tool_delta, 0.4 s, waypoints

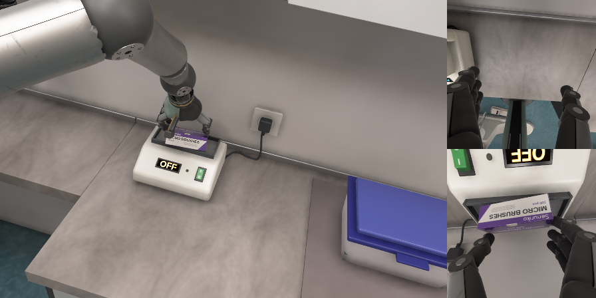R -17 629 824, 11 88 47, -97 -1 23, 89, tips 0 -55 146, 23 55 147, 0 51 147, -23 51 148. L -488 572 935, 0 100 0, 97 0 -25, 126, tips 0 76 145, 23 -74 147, 0 -74 147, -23 -74 147. Camera 780, 9 65 76, 99 -13 0

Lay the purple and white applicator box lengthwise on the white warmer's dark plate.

R505496493494516492523t500488499i500511500m500514499r500514499 L500500500500500500500
